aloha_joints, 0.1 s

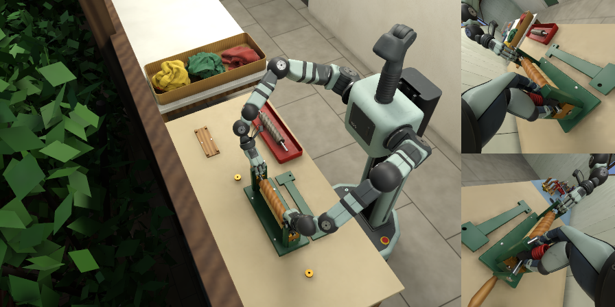R joints 115 26 48 78 23 -49 -104, 537 -97 166, -7 1 -100, -3 100 1, 28, tips 12 18 104, 18 58 105, 4 58 105, -11 58 102. L joints 127 24 6 81 -29 -51 -86, 535 201 166, 3 -1 -100, 5 100 -1, 28, tips 13 -18 104, 17 -58 106, 3 -58 105, -11 -58 102. Torso joints 735. Base. Camera 914 783 1487, -18 -60 -78, -92 39 -9
[2.211, 0.410, 0.106, 1.413, -0.500, -0.887, -1.500, 0.34, 0.013, -0.018, 0.104, 0.017, -0.058, 0.106, 0.003, -0.058, 0.105, -0.011, -0.058, 0.102, 2.000, 0.454, 0.833, 1.362, 0.407, -0.863, -1.813, 0.34, 0.012, 0.018, 0.104, 0.018, 0.058, 0.105, 0.004, 0.058, 0.105, -0.011, 0.058, 0.102, 0.735, 0.000, 0.000, 0.000]

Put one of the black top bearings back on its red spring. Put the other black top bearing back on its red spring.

[2.175, 0.406, 0.095, 1.417, -0.510, -0.845, -1.532, 0.16, 0.013, -0.041, 0.097, 0.017, -0.044, 0.101, 0.004, -0.053, 0.104, -0.010, -0.055, 0.101, 1.965, 0.453, 0.822, 1.364, 0.384, -0.834, -1.824, 0.16, 0.014, 0.041, 0.098, 0.017, 0.045, 0.102, 0.004, 0.052, 0.104, -0.010, 0.054, 0.102, 0.735, 0.000, 0.000, 0.000]
